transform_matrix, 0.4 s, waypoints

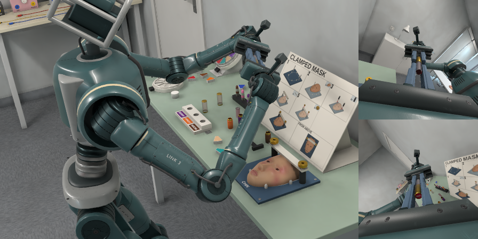R 513 17 391, 20 98 0, 85 -18 -50, 15. L 517 50 386, -22 -97 -2, -89 20 41, 13. Base. Camera 64 -1430 1024, 11 87 -47, 98 -18 -11
right matrix: 0.494 0.845 0.204 0.513 -0.103 -0.176 0.979 0.017 0.863 -0.504 0.000 0.391; gripper: 0.015
left matrix: 0.398 -0.890 -0.224 0.517 -0.111 0.195 -0.974 0.050 0.911 0.413 -0.021 0.386; gripper: 0.013
base: 0.000 0.000 0.000

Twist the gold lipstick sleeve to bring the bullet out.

right matrix: -0.322 0.926 0.196 0.511 0.065 -0.185 0.981 0.017 0.945 0.328 -0.001 0.392; gripper: 0.000
left matrix: 0.935 -0.270 -0.229 0.516 -0.228 0.037 -0.973 0.050 0.271 0.962 -0.027 0.385; gripper: 0.007
